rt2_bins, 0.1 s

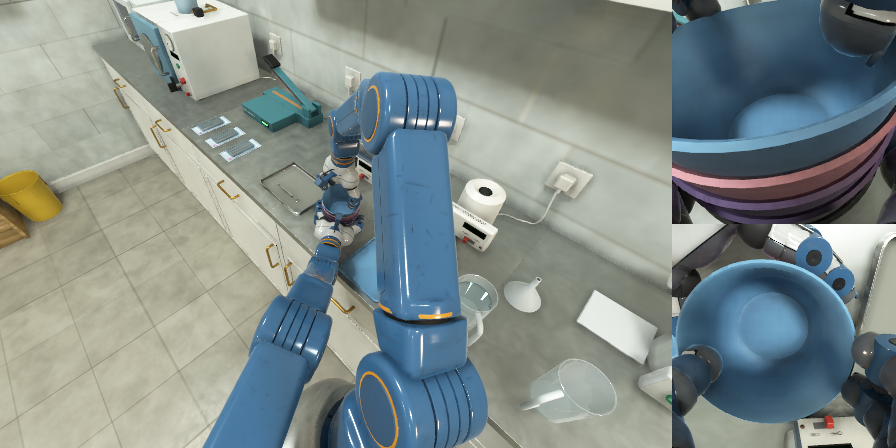R 482 -480 138, 9 -1 -100, 100 -1 9, 74, tips 0 -48 116, 15 48 117, -16 48 117. L 469 -470 61, 57 -82 -11, -82 -55 -12, 99, tips 0 60 116, 16 -65 119, -16 -59 118. Camera 37 -53 719, 48 -44 -76, -68 -73 0

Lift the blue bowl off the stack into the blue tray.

0 127 127 129 129 137 128 47 128 123 128 128 134 128 129 134 128 128 128 128 128 128 128 68 128 128 128 128 128 128 128 128 128
